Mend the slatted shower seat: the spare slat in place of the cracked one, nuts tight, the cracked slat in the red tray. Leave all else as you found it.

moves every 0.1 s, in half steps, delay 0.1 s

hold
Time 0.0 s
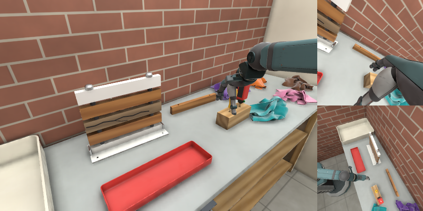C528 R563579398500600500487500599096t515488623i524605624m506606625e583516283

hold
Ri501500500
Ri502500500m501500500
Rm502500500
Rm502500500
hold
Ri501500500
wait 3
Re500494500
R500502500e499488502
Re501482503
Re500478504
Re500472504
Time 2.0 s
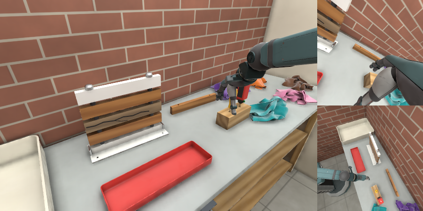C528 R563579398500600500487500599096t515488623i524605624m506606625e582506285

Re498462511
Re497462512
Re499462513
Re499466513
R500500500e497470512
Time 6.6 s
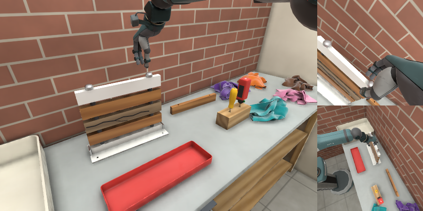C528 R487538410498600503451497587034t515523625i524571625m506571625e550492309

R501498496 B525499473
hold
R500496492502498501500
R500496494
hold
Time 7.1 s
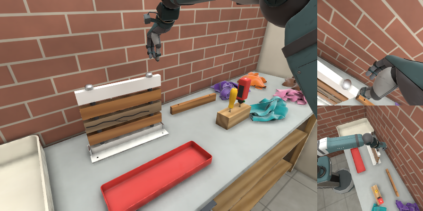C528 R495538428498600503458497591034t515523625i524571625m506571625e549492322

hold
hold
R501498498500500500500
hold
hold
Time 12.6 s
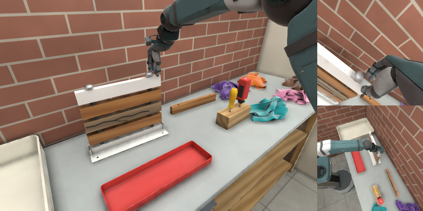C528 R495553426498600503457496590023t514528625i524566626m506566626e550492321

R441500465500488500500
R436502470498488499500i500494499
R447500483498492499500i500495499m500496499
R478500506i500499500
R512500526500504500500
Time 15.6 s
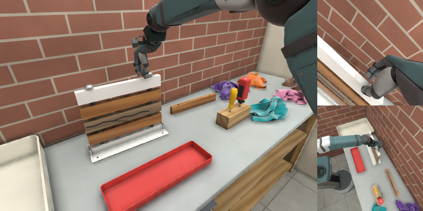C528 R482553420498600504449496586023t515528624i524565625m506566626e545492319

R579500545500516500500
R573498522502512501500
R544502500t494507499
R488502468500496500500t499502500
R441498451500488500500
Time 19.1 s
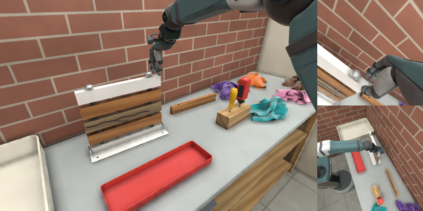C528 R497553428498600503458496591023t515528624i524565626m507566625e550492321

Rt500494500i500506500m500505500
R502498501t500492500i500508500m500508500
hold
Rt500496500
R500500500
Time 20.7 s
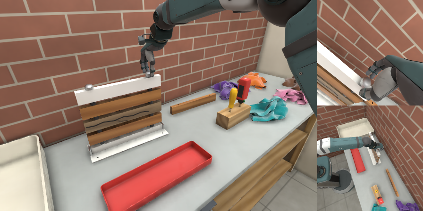C528 R489552424498600503453496588039t515520624i524573626m507574625e547492320

hold
Rt500506500i500494500m500495500
Rt500505500i500494500m500495500
Rt500504500i500494500m500495500
Rt500499500i500494500m500495500
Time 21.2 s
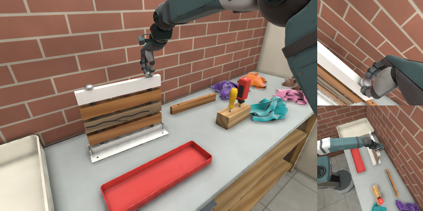C528 R488552424498600503453496588024t515527625i524565626m507567626e547492320

Ri499499500m500494500
Rt501504499i499497499m500499499
Rt501510498i499496499m500499499
Rt501511498i499495499
R500498500m499497499
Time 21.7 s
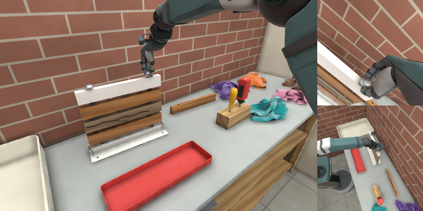C528 R488552424498600503453496588022t515527624i524564626m507564625e547492320

R500492500i499494498
R500486500
R500482500
R506478502
R515468506500502500500t501510497m500496498
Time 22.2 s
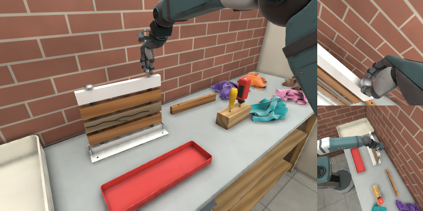C528 R488550424498600503453497588021t515528625i524563626m506564625e547492320

R533476515500506500500t501511497i499493498
R557500528500510500500
R575526537500514500500
R590542543500518500500
R586558542500516500500
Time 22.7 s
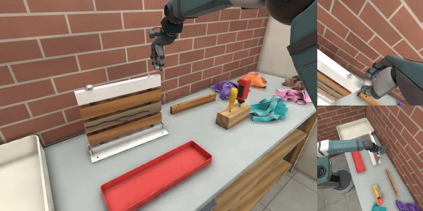C528 R501549430499600503461497592021t515528624i524563626m506564625e551492321

R573576537500514500500
R551594526500510500500
R531606515
R519614507
R512618503
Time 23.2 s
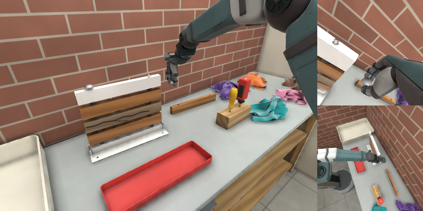C528 R515572437499600503469497595021t515528624i524563626m506564625e554495327

R508618502500502500500
R506616502
R504616501
R502618501
R502614501
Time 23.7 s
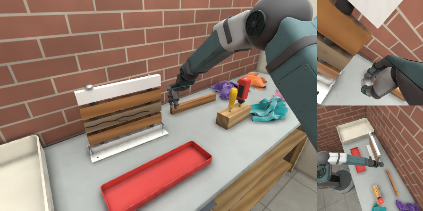C528 R516602437499600503470497595021t515528624i524563626m506564625e552504336

R502606501
R500586500
R501562498
R501536498
R500514500
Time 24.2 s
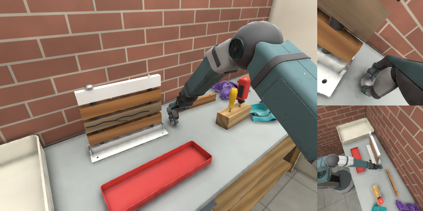C528 R516624437499600503470497595021t515528624i524563626m506564625e550516344

hold
hold
hold
Rt500506499i499496499m500498500
R500500500t500501500i500499500m500499500
Rt500498500i500502500m500502500
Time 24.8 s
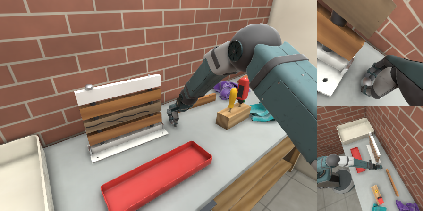C528 R516625437499600503470497595021t515528624i524563626m506564625e549517345

Rt500496500i500504500m500504500
Rt501492500i500511500m500509500
hold
Rt501497500i500506500
Ri500501499
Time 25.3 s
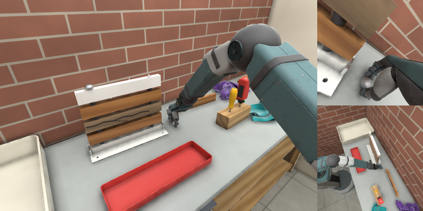C528 R516625437499600503470497595037t515520625i524573626m506572625e549517345

hold
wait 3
R500464500t500504499i500499500m500498499
R500424500t501514497i499494499m500494498
R499394498t500506499i499498500m500497499
R497386497t501514497i499493499m500493499
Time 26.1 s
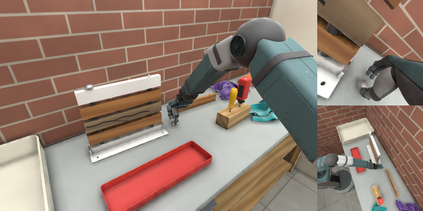C528 R516618437499600503470496595032t515525624i524572625m506571624e550513343

R492382498500498500500t499494502i500501501m500502502
R489382495
R486384492500496500500m500504501
R482384491
R478384490498496499500
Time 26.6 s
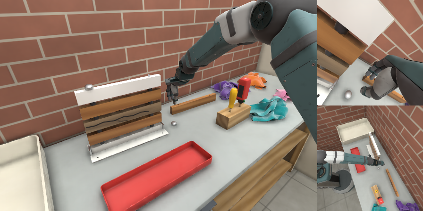C528 R514589436499600504469496595032t515524625i523571626m506571626e553500332

R476384489498496499500
R473386486500494500500
R467388485500494500500
R460392481500492500500
R450396478500492500500
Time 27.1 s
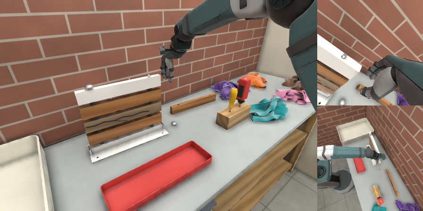C528 R508559433499600503465496593033t515523625i523571626m506571625e553493324

R438406470500488500500
R427418463500486500500
R412436457500484500500
R403454453500482500500
R395476450500482500500
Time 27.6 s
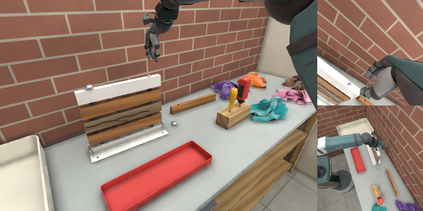C528 R491536425498600504455496589033t515523625i523571626m506571625e549492320

R392492447500482500500
R392506447500482500500
R393514446500480500500
R393518446500482500500
R392520447500482500500
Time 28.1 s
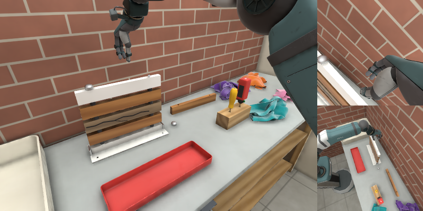C528 R465535412498600503440497580033t515523625i523571626m506571625e539495319

R399522452500484500500
R411524455500486500500
R442538470499490502500
R471552484
R491540495
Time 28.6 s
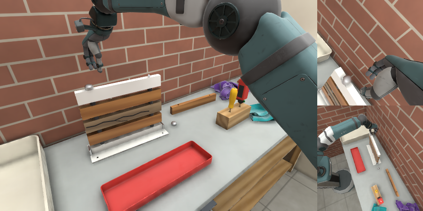C528 R443541401498600502430497571033t515523625i523571626m506571625e528501319

R497516497
hold
hold
R502516499t500505500i500495500m500495500
R503532497
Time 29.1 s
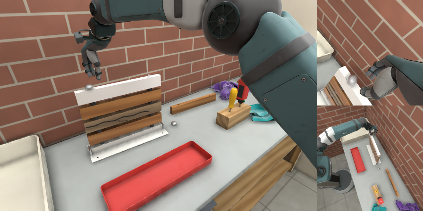C528 R441546400497600502430496571033t515523625i523571626m506571625e528501318

R503538497t500503500i500499500m501500500
R501530498t501509498i500496499m500497499
R501518498t500501500i500499500m500498500
Rt500499500
hold
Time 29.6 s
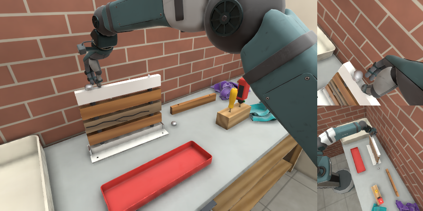C528 R442554400497600502430497571020t515531624i523565625m506566625e529500318

hold
R496500484500496500500
R487500465500494500500
R470498450500490500500
R457500447500488500500
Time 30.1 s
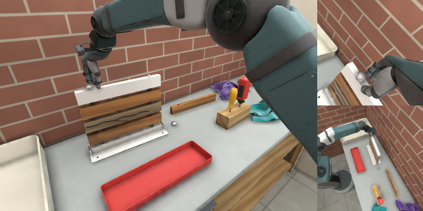C528 R441554396497600503428496570024t515528624i523568626m506566625e529499316

R447500450500488500500i501493499
R454500465500492500500
R478498498500498500500i500499499m500495498
R504502530498504499500
R528500549500510500500i500501500
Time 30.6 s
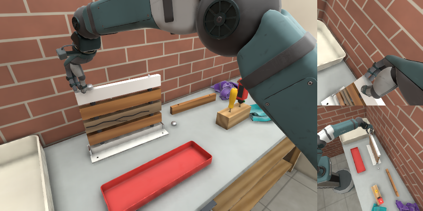C528 R431554388497600503424496564023t515528624i524565625m506566625e525501314

R543500553500512500500m500501500
R550498543500510500500
R545500531500506500500t495505499
R521500498
R496498470502496501500
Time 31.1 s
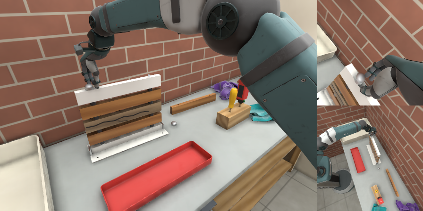C528 R440554399498600502429497570024t515527625i524566625m506566625e528501318

R472498451500492500500
R457500447500488500500
R449500451500488500500i500493499
R456500465500492500500i500495499m501496500
R478500498i500499500m501495499
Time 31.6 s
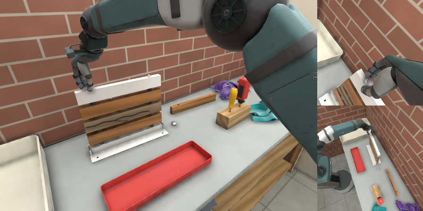C528 R434554390497600503425496566026t515528624i524566626m506570626e527499314

R502500530500504500500m500498500
R528498549500508500500
R543500553500512500500
R550500543500510500500
R543500531500508500500t495505499m500501500
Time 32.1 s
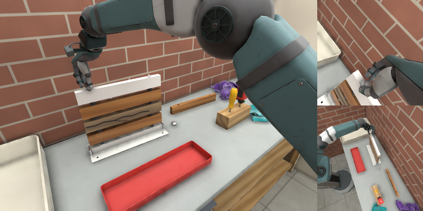C528 R435553395498600502427497568027t519523625i524565626m506565625e526502317

R521500498500502500500
R498498470500496500500t500501500
R474498451500490500500
R457500447500488500500
R450500449500488500500i500493499
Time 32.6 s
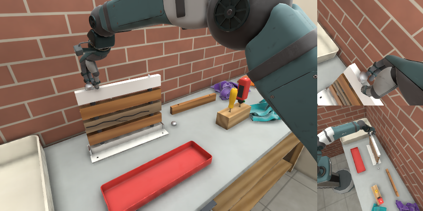C528 R439553395497600503427496569026t515528624i524571627m506566625e529499315

R454500465500492500500m500496499
R476500498500498500500i500499500m500494499
R502502530498504499500m500498500
R528500549500508500500i500501500
R545498554500510500500m500501500
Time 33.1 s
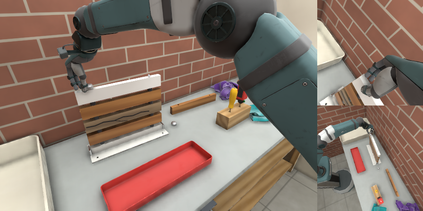C528 R432553391497600502424497565022t515528624i524565626m506565625e524502315

R550498543500510500500
R543500531500508500500t495505499
R521502498500502500500
R498498470502496501500
R474498451500492500500
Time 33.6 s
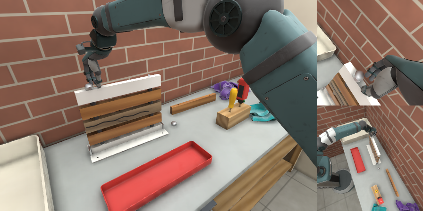C528 R441553399498600502429497570023t515528624i524566626m506566625e529500317

R457500447500488500500
R447500450500488500500i500493499
R454498465500492500500i500495499m501496499
R476498498m500494498
R502502530498504499500i500500499m500498500
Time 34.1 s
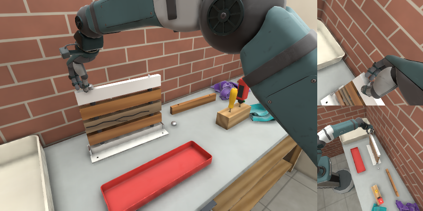C528 R432553388497600503424496565023t515528624i524565626m506567626e525500314

R528500549500508500500i500501500
R546500552500510500500m500501500
R550498543500510500500t497501500
R545500533500508500500t495505499
R525502515500504500500
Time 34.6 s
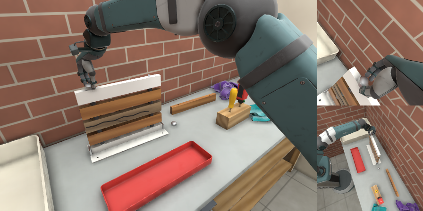C528 R438553398498600502428497569025t516526625i524566625m506566625e527502318

R512498503t500501500
hold
hold
R492500477500496500500
R480498453500492500500
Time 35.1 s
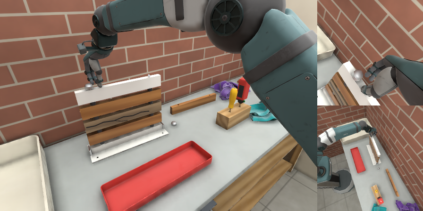C528 R442553400498600502429497571023t515528625i524566625m506566625e529500318

R455498436500488500500
R437500435500486500500i500496499
R446500462i499493499
R472498503500498500500i500498500m500495499
R518500548500508500500
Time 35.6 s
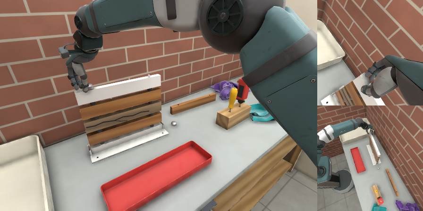C528 R431553388497600503424496564024t515528625i524566625m506567625e525500314

R551500570500514500500
R562498554500514500500
R554500529t494505499
R515502483500498500500
R476498444500490500500
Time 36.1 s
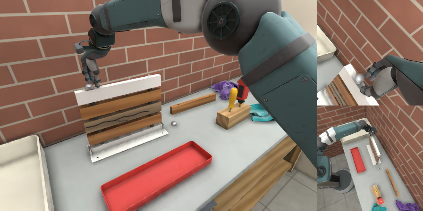C528 R441553399498600502429497570023t515527625i524565625m506566625e528500318

R444498431500486500500
R433500440500486500500t501500500
R454500477
R490500522500502500500
R533500561500512500500
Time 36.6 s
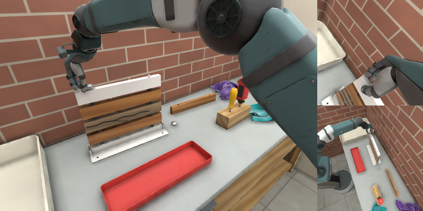C528 R431553388498600503423496564023t515528625i524566626m506566625e525500314

R559500570500516500500
R561498544500512500500t496501499
R540500511t494506499
R499500465500496500500
R460498435502488501500t500501500
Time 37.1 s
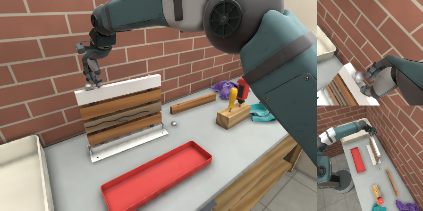C528 R441553399497600502429497571024t515527624i524565626m506566625e529500317

R439500436500486500500
R438500454501488498500
R468500495501496498500
R508500539500506500500t500499500
R546500567500512500500
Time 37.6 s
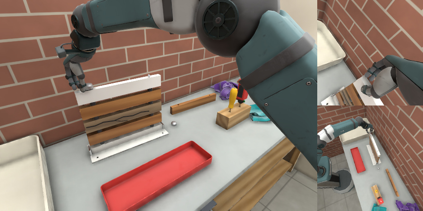C528 R431553389498600503423497564023t515529624i524565626m506566625e524501315

R563500563500514500500
R555500534t494504499
R525500492
R483498450500492500500t500502500
R449498430500486500500
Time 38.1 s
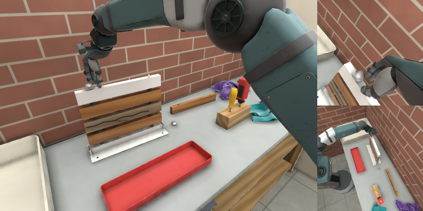C528 R441553398497600502429496570023t515527624i524565626m506566625e529499317

R437500441500486500500t501500500
R447500467500490500500
R482500512500500500500
R524502556500510500500
R554500569500514500500
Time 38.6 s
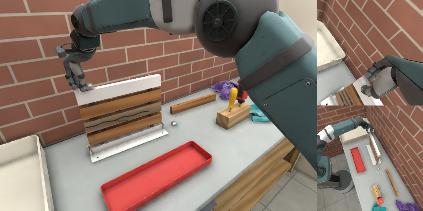C528 R431553389497600503424496565023t515528624i524565626m506566625e524501315

R564498553500512500500t498501500
R545498517t494506499
R509500474500498500500
R465498439500490500500t500501500
R442500432500486500500
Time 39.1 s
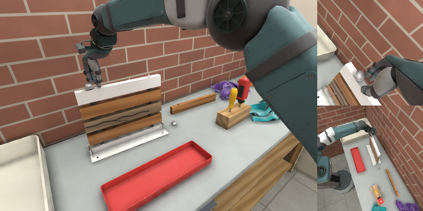C528 R441553397497600503429496570023t515528624i524566626m506566625e529499316

R439502450501488498500
R457500482
R499500533500504500500
R540500567500512500500
R561500565500514500500
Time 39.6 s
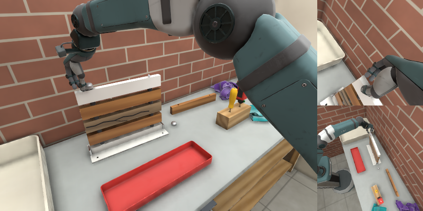C528 R431553391498600502424497565023t515528625i524565626m506566625e524502316

R562498546500512500500
R539500525
R518500509
hold
hold
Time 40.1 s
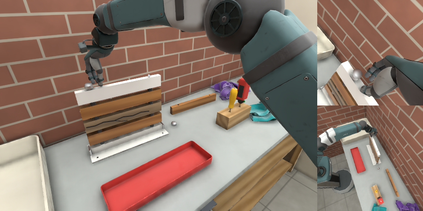C528 R442552401498600502430497571023t515528625i524565626m506566625e529500318

Rt500495500i500506500m500505500
Rt500492500i500508500m500508500
hold
hold
hold
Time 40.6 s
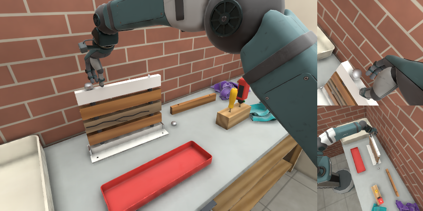C528 R443553401498600502430497571038t515521625i524573626m506573625e529500318

hold
R499500498
R487498486500498500500
R476498475500494500500
R468498466500492500500
R469498469500494500500
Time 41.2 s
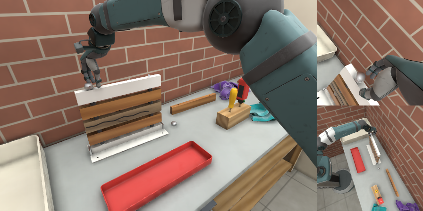C528 R439552397498600502428497569039t515520625i524573626m506574625e528500317

R481498480499496502500
R492500492
R499500498
R500500500500500500500
Rt500507500i500494500m500495500
R500500500
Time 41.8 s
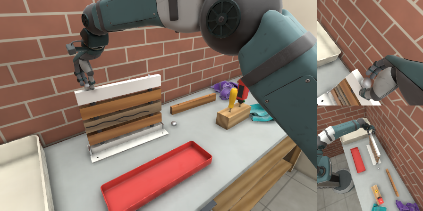C528 R436552394497600502426496568039t515520625i524573626m506574625e526500316

Rt500506500i500494500m500495500
Rt500505500i500494500m500495500
Rt500505500i500494500m500495500
Rt500500499i500494500m500495500
Rt500502499i499498499m500499499
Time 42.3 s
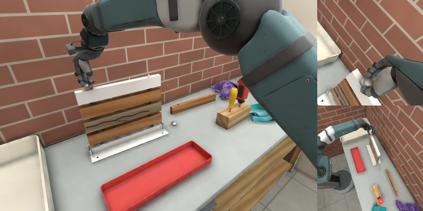C528 R436552394497600502426497568023t515528625i524564626m506566626e526500316

Rt500507498i499497499m500498499
Rt501512497i499497498m500497498
Rt501513497i499495498m500496498
Rt501511497
R500494500i499495499
